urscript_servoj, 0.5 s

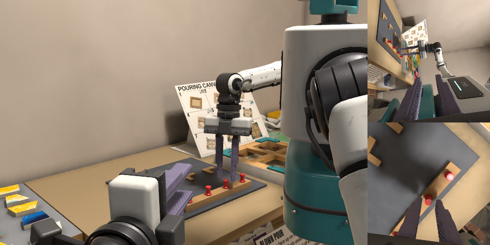R joints 66 81 -78 132 -96 78 143, 315 -293 67, 0 12 -99, -100 4 0, 28. L joints -17 36 33 117 137 -97 -156, 269 227 250, 0 -100 0, 1 0 100, 30. Torso joints 357. Base. Camera 104 704 458, 31 -92 -23, -95 -32 -2
servoj([1.1596, 1.4174, -1.3632, 2.3102, -1.6760, 1.3684, 2.4928]) # right
rq_move(199) # right
servoj([-0.3018, 0.6315, 0.5751, 2.0400, 2.3944, -1.6951, -2.7149]) # left
rq_move(195) # left
set_torso([0.357])
set_base([0.000, 0.000, 0.0000])

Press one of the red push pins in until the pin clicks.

servoj([1.1093, 1.3984, -1.3948, 2.2871, -1.7367, 1.3162, 2.4846]) # right
set_base([0.000, 0.000, 0.0003])
